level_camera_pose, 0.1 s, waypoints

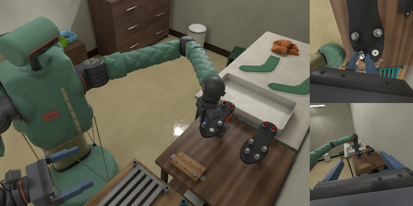R -192 521 295, 85 7 52, 52 -9 -85, 110. L 231 755 650, 0 100 0, 46 0 -89, 24. Camera 928, 0 70 72, 100 -1 0
R452630324585507552552491415110 L558689412500600500546500411024

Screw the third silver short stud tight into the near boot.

L558689412500600500577500436024
